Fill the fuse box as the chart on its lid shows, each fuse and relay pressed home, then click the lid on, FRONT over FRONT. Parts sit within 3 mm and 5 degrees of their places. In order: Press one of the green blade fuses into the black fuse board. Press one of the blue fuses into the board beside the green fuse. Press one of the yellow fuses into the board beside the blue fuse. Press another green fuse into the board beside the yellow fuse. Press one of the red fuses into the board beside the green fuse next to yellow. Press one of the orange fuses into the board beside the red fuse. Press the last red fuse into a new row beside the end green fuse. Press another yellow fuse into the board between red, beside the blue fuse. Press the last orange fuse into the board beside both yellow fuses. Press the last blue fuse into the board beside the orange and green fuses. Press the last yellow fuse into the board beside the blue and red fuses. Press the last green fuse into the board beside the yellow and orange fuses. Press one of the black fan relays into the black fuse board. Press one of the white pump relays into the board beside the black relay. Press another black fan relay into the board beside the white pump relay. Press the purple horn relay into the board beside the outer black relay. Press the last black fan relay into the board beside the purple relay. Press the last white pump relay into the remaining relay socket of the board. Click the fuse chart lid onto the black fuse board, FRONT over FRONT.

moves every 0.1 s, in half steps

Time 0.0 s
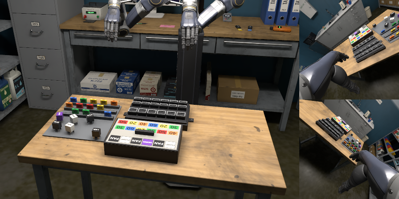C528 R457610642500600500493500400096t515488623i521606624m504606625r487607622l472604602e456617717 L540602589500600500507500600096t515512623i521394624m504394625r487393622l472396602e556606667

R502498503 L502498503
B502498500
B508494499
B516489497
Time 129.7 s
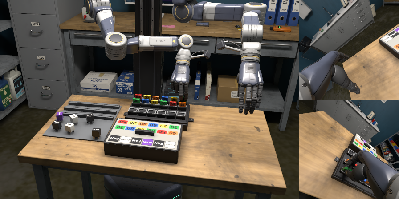C528 R538650546502600495480496402002t515539624i524555625m507556624r490543557l478541551e464599565 L579622484500600500517500599096t515512623i521394624m504394625r487393622l472396602e611569583

R495522507
R493528509i492470482m498471480r499500499
R493534509l500501499e499508504
R491540511t511553457i492469482m498473482
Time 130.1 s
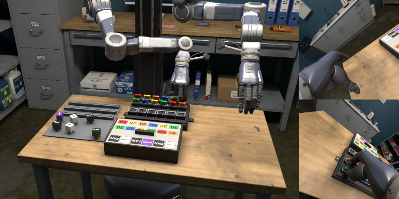C528 R537652547502600494480495402001t515540623i524556625m506556624r490543556l478541551e464600566 L579622484500600500517500599096t515512623i521394624m504394625r487393622l472396602e611568583

R493534509
hold
hold
R495522507t504532484i496483493m499485493
R497510504t501500500i500499500m500499500
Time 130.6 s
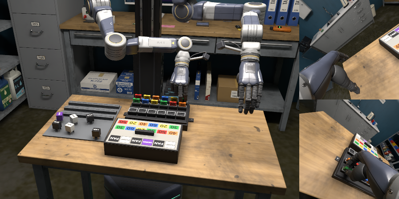C528 R537652547503600493480494402001t515540623i524556625m506557624r489543556l478542551e464600566 L579622484500600500517500599096t515512623i521394624m504394625r487393622l472396602e611569583

R496504502t500498500i500501500m500501500
R496496502t500498500i500503500m500502500
R496476502t500498500i500504500m500504500
R488456502t500492500i500508500m500508500r500499502l500499501
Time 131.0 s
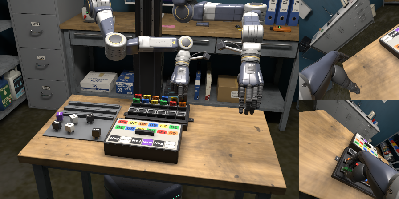C528 R537652547501600496480496402008t515536624i525559626m506559625r489543556l478542551e464599565 L580623484499600500517500599096t515512623i521394624m504394625r487393622l472396602e611568584

R457450493500492500500t500482500i499514500m500516501r501497503l501497503e457480475
R423460482502486500500t500480500i499517500m500518501r500498506l501498506e413484467
R400478475502484502500t500487500m500511500r500499504l501499504
R392492476502482502500
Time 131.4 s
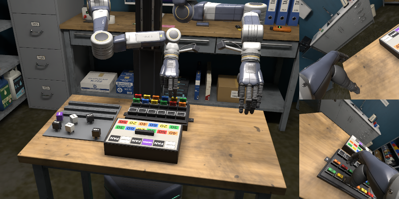C528 R523642543502600496488497401045t515517624i524576626m506578625r490540561l478540556e447596560 L580622484500600500517500599096t515512623i521394624m504394625r487393622l472396602e611568584

R392498478502482502500r500500502l500500502e377502498
R394498477500482502500e376492506
R396498477500482502500r500500502e375492518
R394500475502482502500r500500502l501500502e375494532
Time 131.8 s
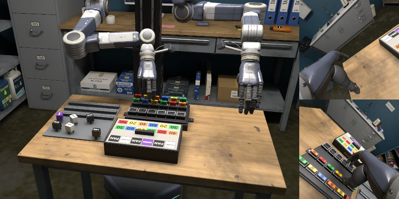C528 R500642537501600497503497400048t515515624i524578626m506578625r490540563l478540557e419596561 L580622484500600500517500599096t515512623i521394624m504394625r487393622l472396602e611569584

R394500475502484500500r500500502e377490544
R392498476500484500500r500500502e382484555
R392498476500482502500e389482565
R394500475502482502500r500500501e402478569
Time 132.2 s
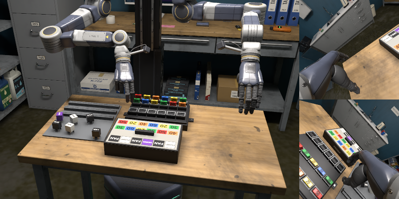C528 R479642532501600498514498401048t515515624i524578626m506578625r490540565l479539559e393593573 L579622484500600500517500599096t515512623i521394624m504394625r487393622l472396602e611569584

R394500475502484500500e411472574
R392500476500484500500
R394506475500482502500
R398512477500482502500
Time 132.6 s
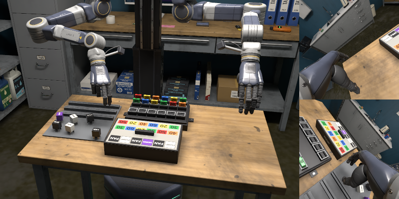C528 R456642527501600499527499404048t515515624i524578626m506578625r490540566l479540559e376587590 L580622484500600500517500599096t515512623i521394624m504394625r487393622l472396602e611569584

R415522481500486500500e466480551
R438528486500490500500
R465526492500492502500
R484520498
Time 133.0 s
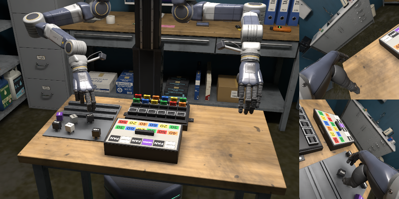C528 R439648522500600500537500407048t515515624i524578626m506578625r490540566l479540559e371585598 L579622484500600500517500599096t515512623i521394624m504394625r487393622l472396602e611569584

R494516501500498500500
R498512502500498500500
R500506502
hold
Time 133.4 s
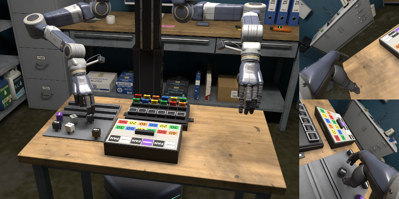C528 R439651522500600500539500408048t515515624i524578626m506578625r490540566l479540559e371586599 L579622484500600500517500599096t515512623i521394624m504394625r487393622l472396602e611569584

hold
R501508504500498500500t500504500i500495499m500496500
R501518504t500505500i500494499
R501524504500498500500m500496500
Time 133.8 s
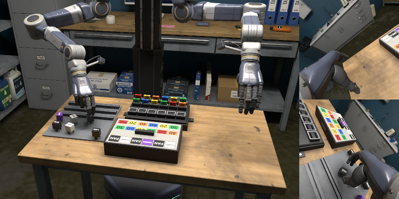C528 R439652522500600500539500408044t515517624i524576625m506576625r490540566l479540559e371587599 L579622484500600500517500599096t515512623i521394624m504394625r487393622l472396602e611569584

R501528504500496500500t500504500i500496500m500496500
R500526502t500504500i500496500m500496500
R500522502i500496500m500496500
R501516504t500504500i500496500m501496500
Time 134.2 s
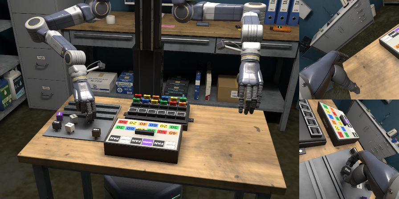C528 R439659522500600500541500409032t515523624i524569625m506570625r490540566l479540559e372591599 L579622484500600500517500599096t515512623i521394624m504394625r487393622l472396602e611569584

R501508504t500504500i500496500m501496500
R500502502t500504500i500496500m500496500
Rt500504500i500496500m500496500
Rt500504500i500496500m500496500
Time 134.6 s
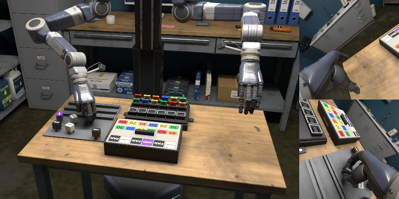C528 R439660522500600500541500409023t515527624i524565625m506565625r490540566l479540559e372592599 L579622484500600500517500599096t515512623i521394624m504394625r487393622l472396602e611569584

Rt500504500i500496500m500496500
Rt500501500i499500500m499500500
Rt501510498i499497499m500497499r500500499l500500499
R498500502t502518495i499493498m500493497r500500497l500500497
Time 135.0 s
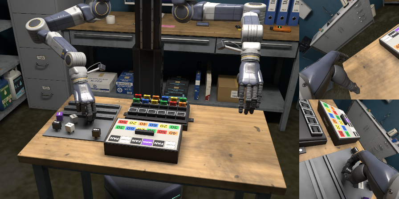C528 R439660522500600500541500409020t515529625i523564625m506564625r490540565l478540559e372592599 L579622484500600500517500599096t515512623i521394624m504394625r487393622l472396602e611569584

R498496502t502523492i499489496m500490495l501500497
R498480502r500500497e498484496
R500460502498502500500t501522492i498487496m499488495r500500497l501501498e493470495
R504434503498508500500m499489496l500500498
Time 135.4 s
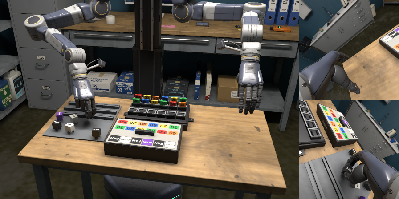C528 R439654522500600500540500408018t515530624i524563625m507564625r490540561l479540555e372588599 L579622484500600500517500599096t515512623i521394624m504394625r487393622l472396602e611569584

R513418506500516500500t502522493r500500497l500500498
R539422507500526500500l500500498
R566440510500530500500r500501497l500501498
R586466511500532500500e550508421
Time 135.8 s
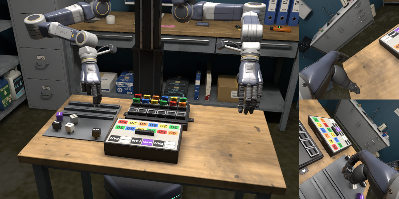C528 R447640523500600499524500403018t515529624i523563625m506563625r490540559l478540553e374585592 L579622484500600500517500599096t515512623i521394624m504394625r487393622l472396602e611569584

R597486514498534500500e567516411
R599496516498534498500i499489496r500501498l500501498e587518408
R597500514498534498500e598518413
R593506514498532500500e605520424
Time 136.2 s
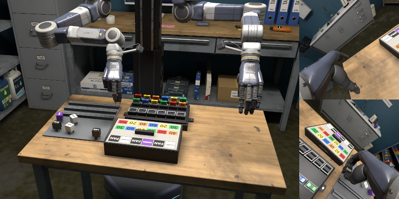C528 R471639526500600498496498400018t515529624i524563625m506563625r490542556l478542551e392589573 L580623484500600500517500599096t515512623i521394624m504394625r487393622l472396602e611569584

R585510515500528500500r500502499e605520440
R560522512500520500500e578518464
R535530508500510500500
R515526504
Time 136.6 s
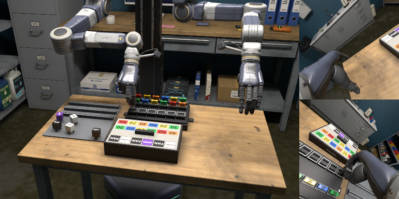C528 R484644528499600498483498401018t515529624i524563625m506563625r490543555l478542551e409593564 L580623484499600500517500599096t515512623i521394624m504394625r487393622l472396602e611569584

R502518504
R498512502
R498508502
R498504502
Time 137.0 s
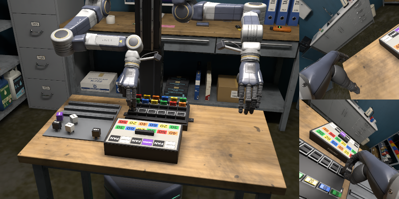C528 R484646528500600498484498401018t515529624i524563625m506563625r490543555l478542551e410595564 L579622484500600500517500599096t515512623i521394624m504394625r487393622l472396602e611568584

hold
hold
hold
R498504502500504500500
R500508502500508500500
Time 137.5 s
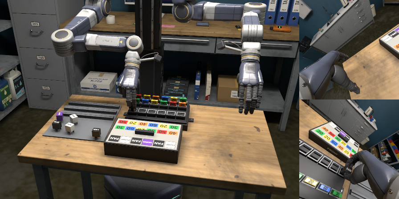C528 R484647528499600498482498402018t515529624i524563625m506563625r490543555l478542551e410595564 L579622484500600500517500599096t515512623i521394624m504394625r487393622l472396602e611569584

R501510504
R498510502
R498510502
R498508502
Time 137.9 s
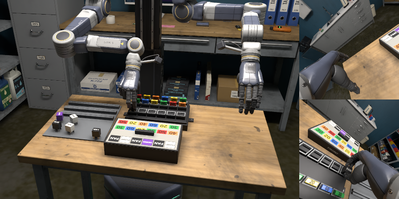C528 R484649528499600498480498402018t515529624i524562625m506563625r490543555l478542551e411596564 L580622484500600500517500599096t515512623i521394624m504394625r487393622l472396602e611568584

hold
hold
Rt504529488i498486495m499486494r499500501l500500501
R496506502t507545475i496476490m499478489r500499501l501500501
R496510502t510555461i495470484m498472483
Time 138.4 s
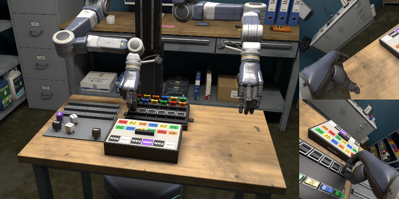C528 R484649528500600498480498402017t515530624i524562625m504563625r490543556l478542551e411597564 L580622484500600500517500599096t515512623i521394624m504394625r487393622l472396602e611569584

R497516504t510555461i494469484m500471483
R493524505m503471483
R493528505i495468484r499501499e498506502
R493534507i494469485l500500499
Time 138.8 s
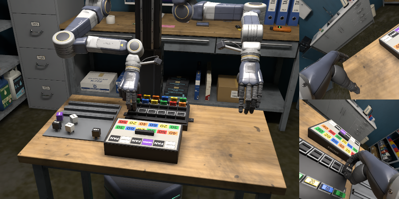C528 R484651528500600497480497402016t516531623i524562625m506563625r490543556l479542551e410597565 L580622484500600500517500599096t515512623i521394624m504394625r487393622l472396602e611569584

R493540509
R493534507
hold
hold
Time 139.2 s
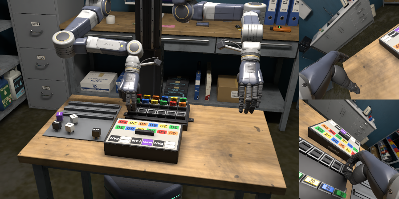C528 R484652528500600496481496402016t516531623i524562625m505563624r490543556l478542551e410598565 L580622484500600500517500599096t515512623i521394624m504394625r487393622l472396602e611569583

R495522507t506545475i496476489m499477488
R497512504t502517495i499491498m500492497
R498504502t500499500i499501500m499500500
R501496504t499499499i499502500m498502500
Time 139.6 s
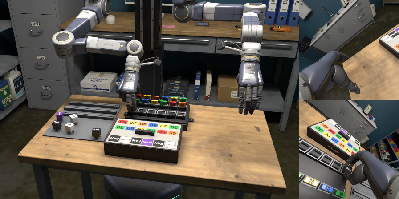C528 R483651528500600498480498402019t516529624i525563625m506564625r490543556l478542551e410598565 L579623484500600500517500599096t515512623i521394624m504394625r487393622l472396602e611569583

R499480504t499498499i499504500m499503500
R490460503500502500500t500497500i500504500m499504500e493478495
R457454497500512500500t499488500i499512500m499512500r500498503l500499504e472476504
R423462494500524500500t499487501i500512500m500512500r500499503l500499503e454484516
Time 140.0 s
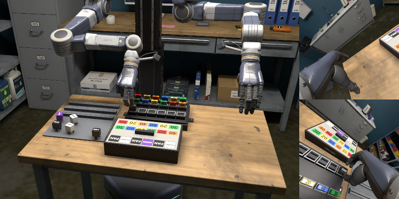C528 R480645528499600498476498403030t516524623i524570625m505570625r490543556l478541551e408594565 L580622484500600500517500599096t515512623i521394624m504394625r487393622l472396602e611569584

R402478490500532498500t499491501m501508500r500498506l501498506e443492527
R396492487500532498500i500503500r500499503l500500503
R396500487500532500500r500500502l500500503
R398500489500532500500r500500502l500500502e451500539
